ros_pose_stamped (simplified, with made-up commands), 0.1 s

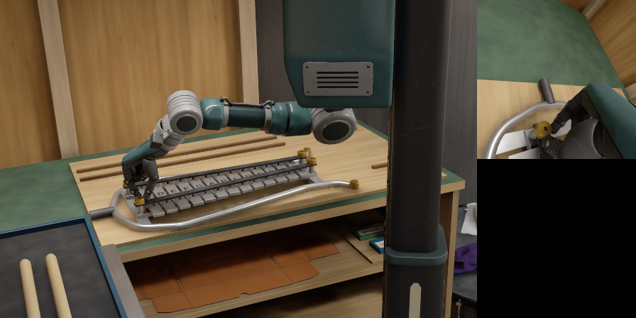R 468 -221 67, 4 -2 -100, 99 -16 4, 0, tips 19 36 123, 16 55 124, 7 45 63, -10 43 56, -22 42 51. Base. Camera -11 1125 692, 18 -91 -37, -98 -17 -5
pose: {position: {x: 0.4682, y: -0.2207, z: 0.0670}, orientation: {x: 0.760, y: 0.649, z: 0.007, w: 0.021}}
gripper: {position: 0.0000}
thumb: {thumb_x: 0.0190, thumb_y: 0.0360, thumb_z: 0.1234}
index: {index_x: 0.0163, index_y: 0.0549, index_z: 0.1238}
middle: {middle_x: 0.0068, middle_y: 0.0446, middle_z: 0.0626}
ring: {ring_x: -0.0103, ring_y: 0.0431, ring_z: 0.0559}
little: {little_x: -0.0219, little_y: 0.0417, little_z: 0.0509}
base: {forward: 0.0000, left: 0.0000, turn_left: 0.000}

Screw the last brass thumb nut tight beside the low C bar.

pose: {position: {x: 0.4700, y: -0.2138, z: 0.0677}, orientation: {x: 0.759, y: 0.651, z: 0.009, w: 0.017}}
thumb: {thumb_x: 0.0190, thumb_y: 0.0350, thumb_z: 0.1234}
index: {index_x: 0.0173, index_y: 0.0549, index_z: 0.1238}
middle: {middle_x: 0.0068, middle_y: 0.0447, middle_z: 0.0626}
ring: {ring_x: -0.0104, ring_y: 0.0434, ring_z: 0.0557}
little: {little_x: -0.0214, little_y: 0.0415, little_z: 0.0514}
base: {forward: 0.0000, left: -0.0001, turn_left: 0.001}
